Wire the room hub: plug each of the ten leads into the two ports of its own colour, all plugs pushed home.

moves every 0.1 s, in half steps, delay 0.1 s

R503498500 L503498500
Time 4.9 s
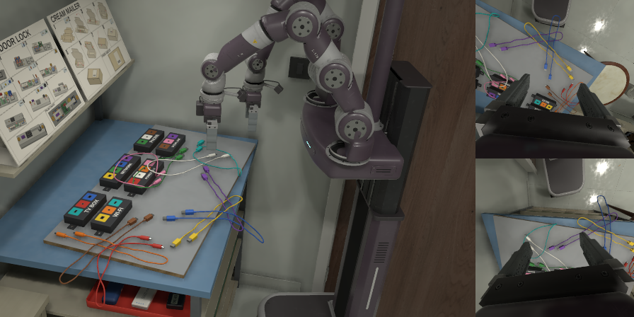C531 R522709664501600500506500400094e554590670 L488689595500600500505500400094e545594587

R496484520500502506500 L518500481500498503500
R486462554500504516500 L543500455499496510500
R483446572500506521500 L562500440500496513500
R484442578499508523500 L567498436500496513500
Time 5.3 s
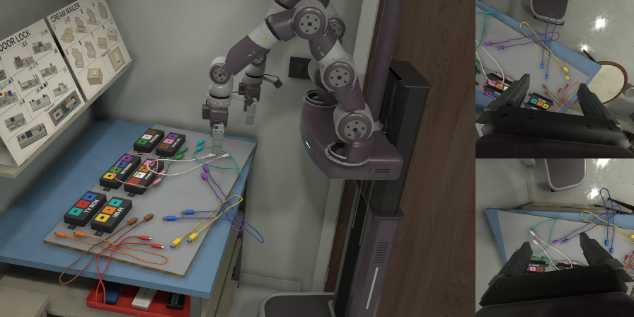C531 R519704672494600499504500400094e558587673 L493689589495600500507500400094e550591585

R481442578502508523500 L563500435498494512500
R475442579503508521500 L560502433498494512500
R482458558503506515500 L560502433498496512500
R494480526 L561502434497496510500
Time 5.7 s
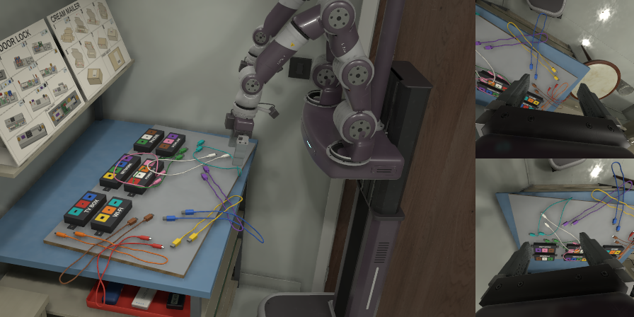C531 R514692688478597499498499400094e572583678 L507690575485599500510501401094e563585580

L563502433495494512500
R502498501502500501500 L563502433497494513500
R502500501 L546500452498496509500
L521500478
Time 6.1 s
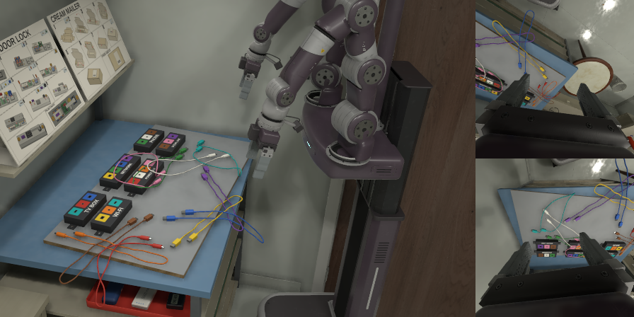C531 R514690689476597500497500400094e574583678 L520690561476597498514501401094e576582577

L504500495
hold
hold
B505501495
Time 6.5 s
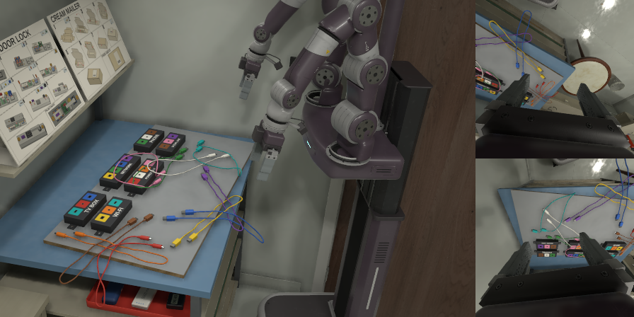C531 R514691690476597500497500400094e574583678 L521691560476597497514500401094e578582577

B516504484
B530508469
B543511456
B551512449
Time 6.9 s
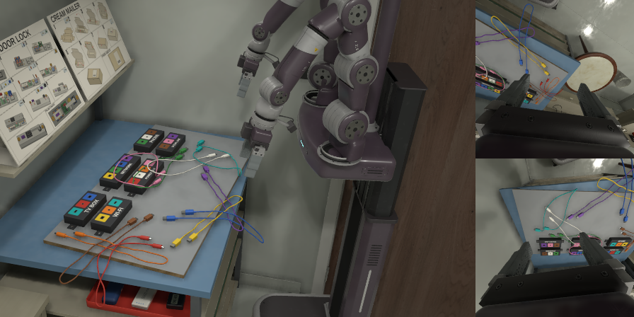C531 R511690693475597502491500400094e569583677 L510690563475597498508500400094e568582576

B553512447
B548511451
B540510459
B526507472
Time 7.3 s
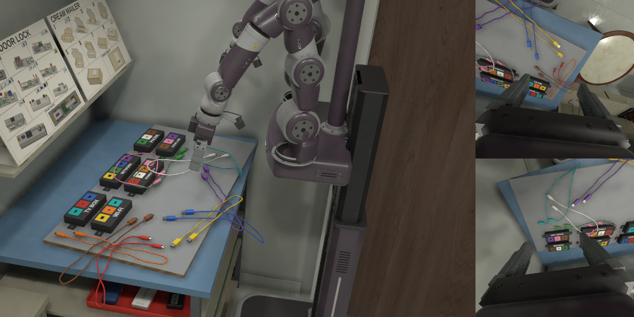C531 R496691700477597506475500403094e555583676 L475691571476597502492500400094e538582576

B512503487
hold
hold
hold
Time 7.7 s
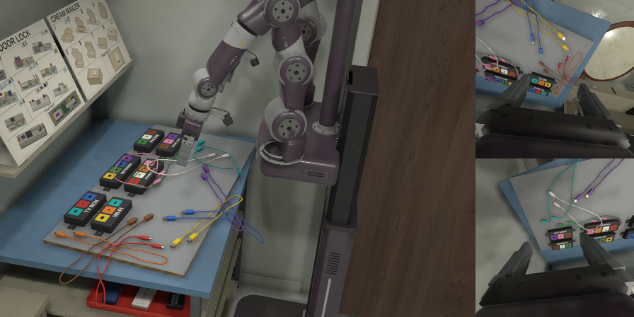C531 R496690702477597507472500404094e551583675 L470690574476597503489500401094e529582577

hold
hold
hold
hold
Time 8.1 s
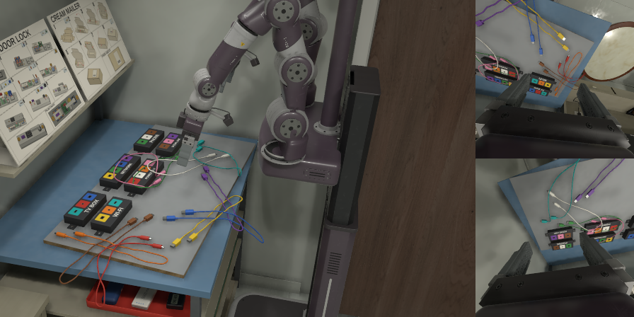C531 R495691702477597507472500404094e551583676 L470691575476597503489500401094e528582577

hold
hold
R503506500e500506500 L503506500e500506500
R500518500e500520500 L500518500e500520500
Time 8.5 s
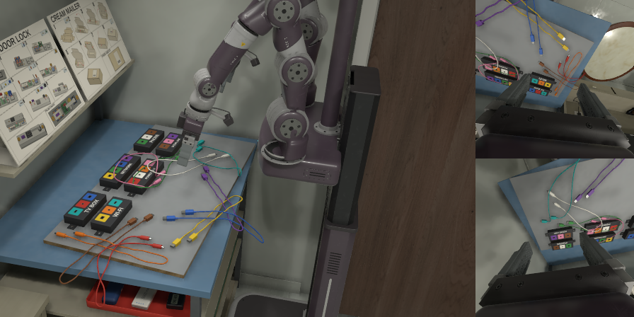C531 R496691702477597507472500404094e551583676 L470691575476597503489500401094e528582577

R500532500e500534500 L500532500e500534500
R500544500e496540502 L500542500e496540499
R500550500e492542504 L500550500e490542499
R500546500e495542503 L500548500e493542499
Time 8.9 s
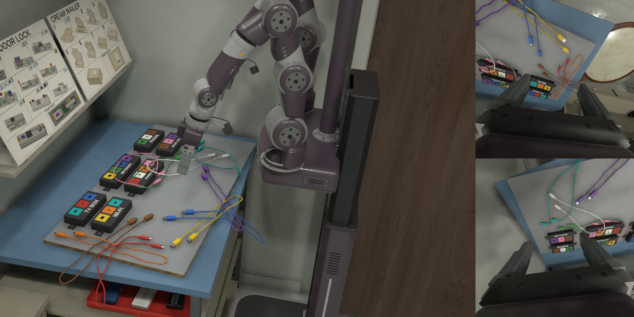C531 R496699702477597507472500404094e550590676 L470699575476597503489500401094e528588577

R501540498e500542500 L501540498e500542500
R503536500e504540498 L503536500e504540501
R503538500e500540500 L503538500e500540500
R500538500e500540500 L503538500e500540500
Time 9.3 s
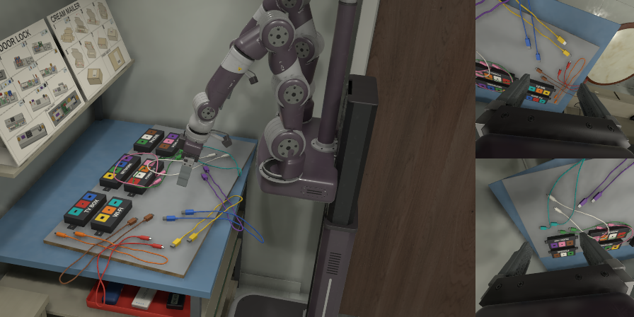C531 R496709702477597507472500404094e549599677 L470709575476597503489500401094e527598577

R500538500e501540498 L500536500e503540500
R500538500e501540498 L500540500e500542500
R503538500e501540498 L500540500e500542500
R503530500e507538495 L501530498e510538501
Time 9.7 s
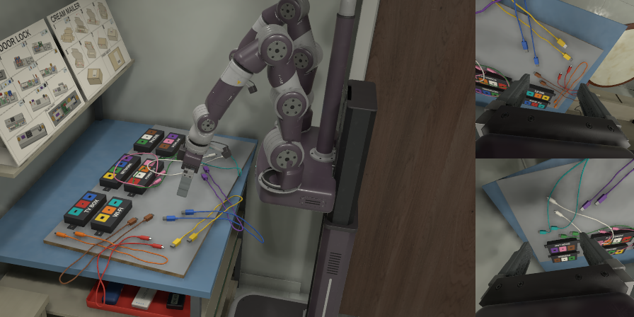C531 R496718702477597507472500404094e549608677 L470718575476597503489500401094e527607577

R501518498e510528495 L503516500e513528500
hold
R502500501
L500500500
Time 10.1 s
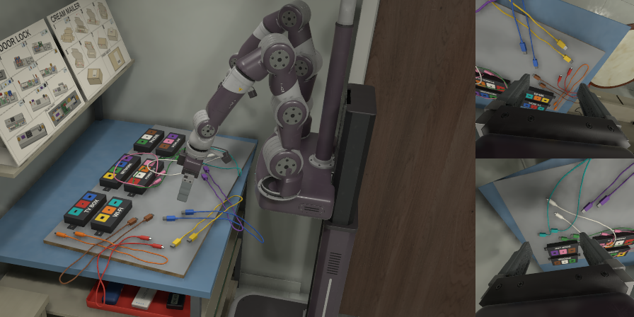C531 R496721702477597507472500404094e551614676 L470721575476597503489500401094e529613577

R500500500
hold
R490502494501494498460
R462510483503480497460
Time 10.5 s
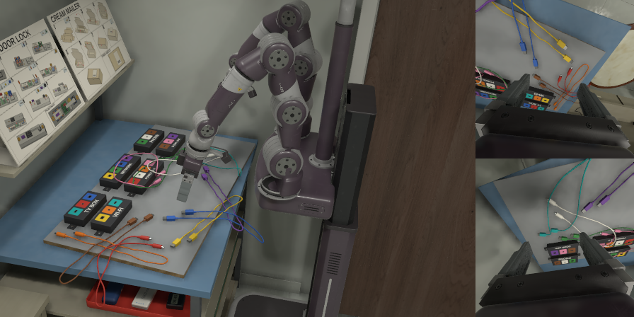C531 R495721702477597507473500404094e551613676 L470721575476597503489500401094e529612577

R441516476504468495460
R433516474505464494482
R432516471505466494500
R435516471507466495500
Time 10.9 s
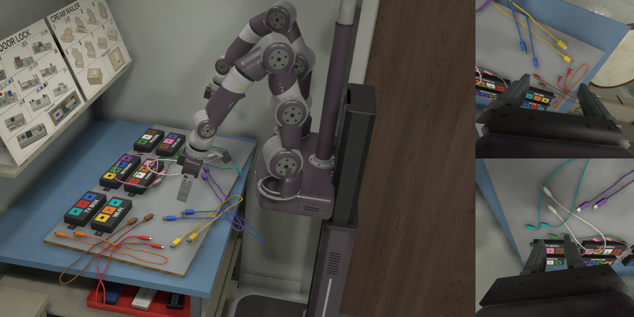C531 R483724697480598505495504400036e540616678 L470721575476597503489500401094e529612577

R437516472507464498500
R435516474507464498500
R434516473507466498500
R433514474507466498500
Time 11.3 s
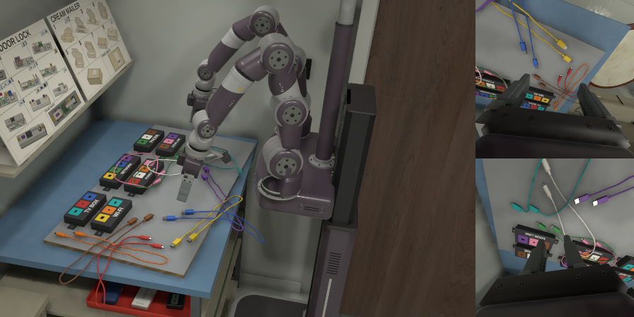C531 R468728691482598505522509403036e527620678 L470721575476597503489500401094e529612577

R433514474507464498500
R434516473506464500500
R434516473507466501500
R433514474507466501500
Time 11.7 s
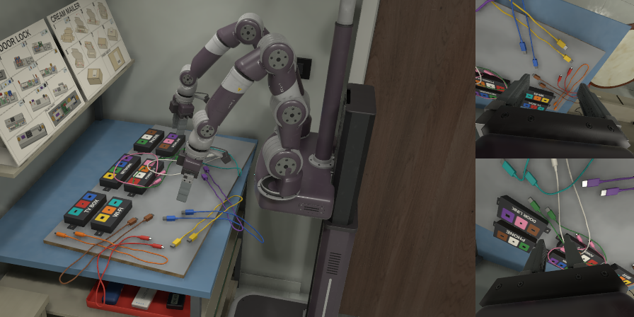C531 R453732685483598506547513413036e515627676 L470721575476597503489500401094e529612577

R433514474507464501500
R434514473509464502500
R434514473509464502500
R433516474509466502500
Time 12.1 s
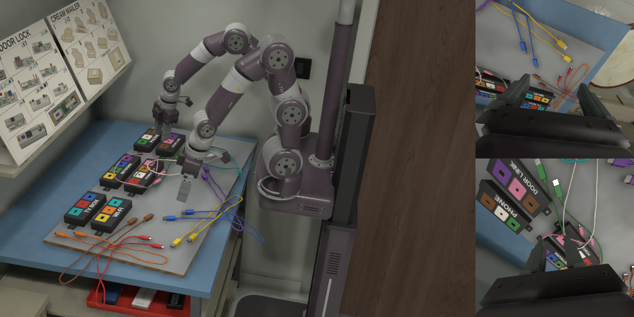C531 R438736679481598507568518429036e505634673 L470721575476597503489500401094e529612577

R431516476507466504500
R431514473507464504500
R431514473508464506500
R433514474508466506500
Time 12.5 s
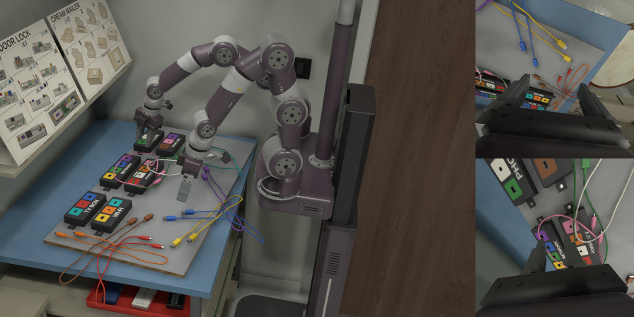C531 R423740674478597507584522451036e495645670 L470721575476597503489500401094e529612577

R431516473506466505500
R430520474506464505500
R440526478505468507500
R459532483505480507500
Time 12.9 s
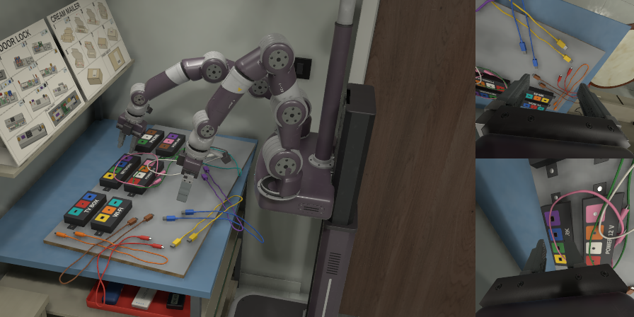C531 R407744668474596506593527476036e487658667 L470721574476597503489500401094e529612577

R478528492502490504500
R491514498500494503500
hold
hold
